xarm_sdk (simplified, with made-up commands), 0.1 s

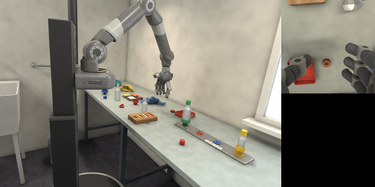R 577 189 162, 3 2 -100, -15 99 1, 64, tips 0 -45 176, 30 42 178, 0 42 178, -30 42 178. Base. Camera 22 -997 482, 29 92 -25, 96 -28 7
arm.set_servo_cartesian([577.4, 189.3, 162.3, 179.2, 2.1, -171.5])
arm.set_gripper_position(358)
arm.move_thumb(0.0, -45.1, 176.2)
arm.move_index(30.3, 42.0, 178.0)
arm.move_middle(0.0, 42.3, 178.3)
arm.move_ring(-30.3, 42.0, 178.0)
base.move(0.0, 0.0, 0.0)

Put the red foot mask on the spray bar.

arm.set_servo_cartesian([545.8, 233.6, 158.1, 178.8, 1.5, -168.0])
arm.set_gripper_position(362)
arm.move_thumb(0.0, -45.4, 176.2)
arm.move_index(30.3, 41.7, 178.0)
arm.move_middle(0.0, 42.0, 178.3)
arm.move_ring(-30.3, 41.7, 178.0)
